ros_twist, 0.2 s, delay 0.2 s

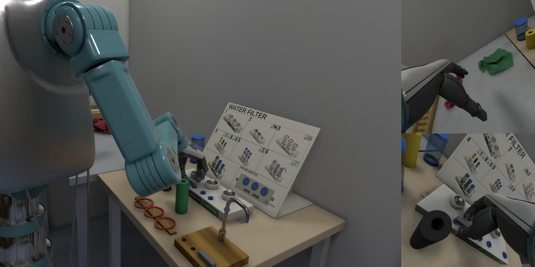R 424 -258 52, 4 -1 -100, 91 -42 4, 28, tips 15 25 125, 21 69 125, 4 68 125. L 459 237 246, 0 0 -100, -100 0 0, 96, tips 15 12 123, 21 -106 124, 4 -106 125. Base. Camera -364 -775 480, 81 51 -28, 55 -83 7

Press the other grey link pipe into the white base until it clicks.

right_twist: {linear: {x: -0.049, y: -0.092, z: 0.074}, angular: {x: 0.00, y: 0.00, z: 0.00}}
right_gripper: {position: 0.027}
right_thumb: {thumb_x: 0.000, thumb_y: 0.000, thumb_z: 0.000}
right_index: {index_x: 0.000, index_y: 0.000, index_z: 0.000}
right_middle: {middle_x: 0.000, middle_y: 0.000, middle_z: 0.000}
left_twist: {linear: {x: 0.000, y: 0.000, z: 0.000}, angular: {x: 0.00, y: 0.00, z: 0.00}}
left_gripper: {position: 0.096}
left_thumb: {thumb_x: 0.000, thumb_y: 0.000, thumb_z: 0.000}
left_index: {index_x: 0.000, index_y: 0.000, index_z: 0.000}
left_middle: {middle_x: 0.000, middle_y: 0.000, middle_z: 0.000}
cmd_vel: {linear: {x: 0.000, y: 0.000}, angular: {z: 0.00}}
